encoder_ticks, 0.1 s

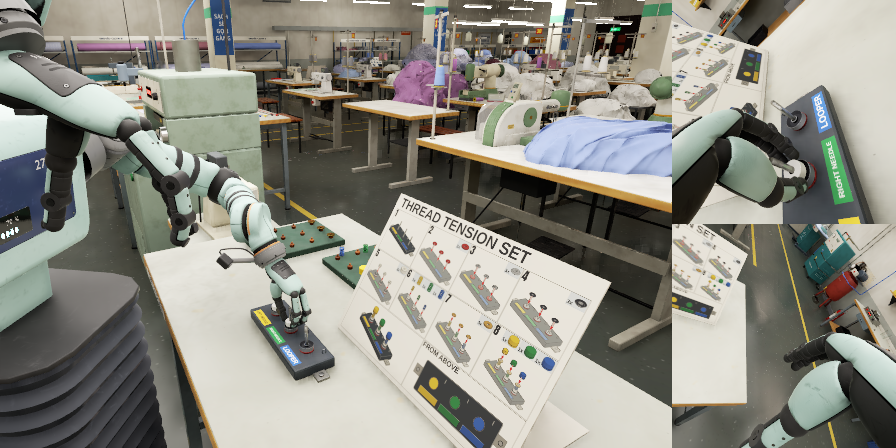R joints 105 94 -65 111 -117 98 -166, 467 -310 1225, 0 0 -100, 100 0 0, 81, tips 13 -10 103, 18 89 104, 3 90 105. L joints 39 53 -48 118 56 -73 60, 460 142 848, 3 -2 -100, -88 47 -3, 18, tips 12 -24 104, 20 -53 105, 6 -55 105. Torso joints 252. Base. Camera 664 -575 1336, -14 92 -37, 99 15 -1
3247,3123,1307,3313,720,3164,157,81,13,-10,103,18,89,104,3,90,105,2494,2647,1500,3394,2681,1216,2729,18,12,-24,104,20,-53,105,6,-55,105,252,0,0,2048

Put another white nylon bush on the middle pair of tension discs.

3247,3123,1307,3313,720,3164,157,81,13,-10,103,18,89,104,3,90,105,2505,2655,1506,3406,2701,1200,2738,25,12,-20,104,20,-59,105,6,-59,105,252,0,0,2048
